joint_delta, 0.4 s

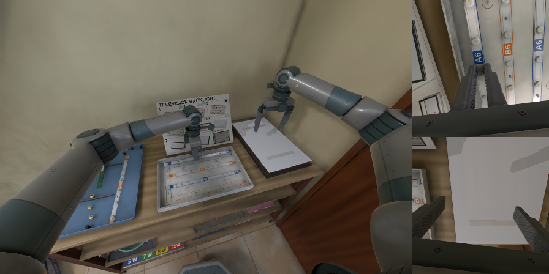R joints 85 52 -75 85 -94 100 -148, 660 -415 173, 0 0 -100, 0 -100 0, 128. L joints 77 11 -84 83 77 -92 -12, 627 -23 45, 0 0 -100, -99 -11 0, 16. Torso joints 678. Base. Camera 140 -14 611, 75 -10 -66, -14 -99 0

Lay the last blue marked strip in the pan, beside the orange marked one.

L488499494493489511495493 B500500500
